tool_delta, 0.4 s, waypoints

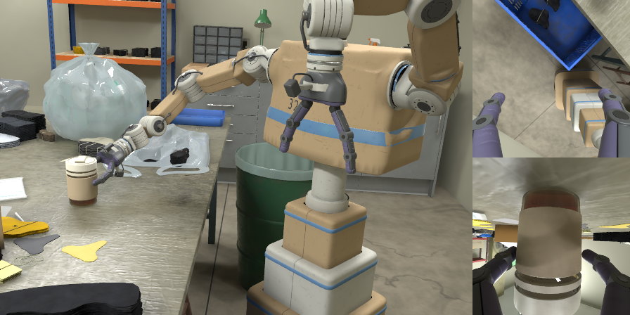R -425 487 1320, -50 35 -79, 84 0 -54, 87, tips 0 -52 146, 0 51 147. L 153 234 806, 0 100 0, -67 0 74, 126, tips 0 75 146, 0 -74 147. Camera 566, 1 29 96, 100 -5 0

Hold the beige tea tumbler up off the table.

R502500502500500500493t500499500i500492500 L500500500500500500500
